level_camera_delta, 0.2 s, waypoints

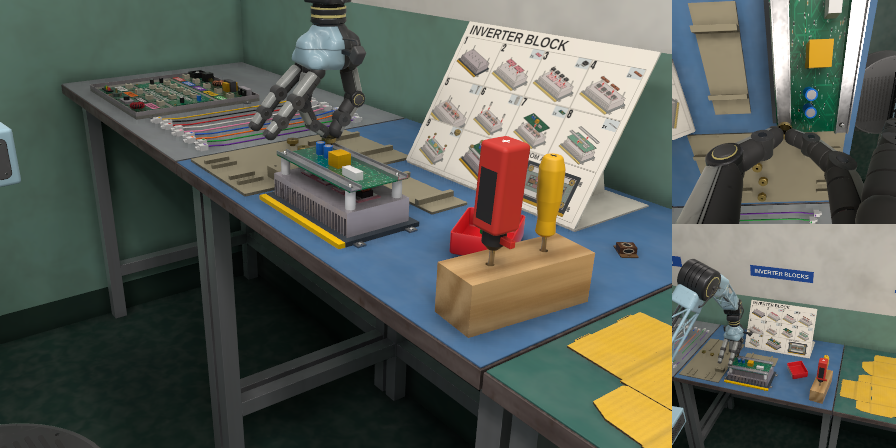R -13 345 1237, 0 100 -1, -88 0 -48, 0, tips 0 -13 175, 30 125 157, 0 11 175, -30 125 156. Base. Camera 457, 0 40 92, 100 0 0

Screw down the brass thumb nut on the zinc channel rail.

R500507500500506500501t500500500i500502498m500500499 B500500500
